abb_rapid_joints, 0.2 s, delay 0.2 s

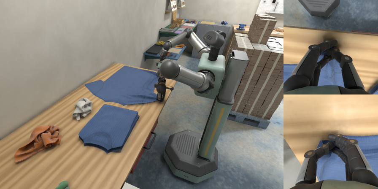R joints 127 39 -124 117 -66 21 74, 477 -191 880, 0 6 -100, -1 100 6, 0, tips 0 -1 139, 23 2 143, 0 16 148, -23 8 145. L joints 135 49 -124 142 -66 19 89, 359 207 883, 0 -5 -100, 0 100 -5, 0, tips 0 -6 140, 23 8 142, 0 -20 152, -23 8 142. Torso joints 597. Base. Camera 102 1263 1635, 31 -77 -55, -92 -39 3
T_ROB_R: MoveAbsJ [126.5,39.0,-123.9,116.8,-65.7,21.5,74.2], vmax, fine, tool0;
T_ROB_R: g_MoveTo 0.0;
T_ROB_R: Set_thumb [0.0,-0.6,139.2];
T_ROB_R: Set_index [23.0,1.7,142.7];
T_ROB_R: Set_middle [0.0,15.9,147.9];
T_ROB_R: Set_ring [-23.0,7.7,145.1];
T_ROB_L: MoveAbsJ [134.8,48.7,-124.0,141.5,-66.3,18.8,88.6], vmax, fine, tool0;
T_ROB_L: g_MoveTo 0.0;
T_ROB_L: Set_thumb [0.0,-6.3,139.9];
T_ROB_L: Set_index [23.0,7.8,141.9];
T_ROB_L: Set_middle [0.0,-19.8,151.9];
T_ROB_L: Set_ring [-23.0,7.9,142.1];
Set_torso [596.7];
Set_base [0.0,0.0,0.0];

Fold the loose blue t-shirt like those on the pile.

T_ROB_R: MoveAbsJ [126.5,39.5,-124.3,116.8,-66.1,21.4,73.5], vmax, fine, tool0;
T_ROB_R: g_MoveTo 19.6;
T_ROB_R: Set_thumb [0.0,-25.3,146.2];
T_ROB_R: Set_index [23.0,16.2,147.0];
T_ROB_R: Set_middle [0.0,15.7,145.8];
T_ROB_R: Set_ring [-23.0,16.1,146.8];
T_ROB_L: MoveAbsJ [134.5,48.9,-124.7,141.5,-66.9,18.3,87.7], vmax, fine, tool0;
T_ROB_L: g_MoveTo 15.8;
T_ROB_L: Set_thumb [0.0,47.0,149.3];
T_ROB_L: Set_index [23.0,7.5,142.6];
T_ROB_L: Set_middle [0.0,8.4,142.1];
T_ROB_L: Set_ring [-23.0,8.2,142.7];
Set_base [-0.1,0.0,0.0];
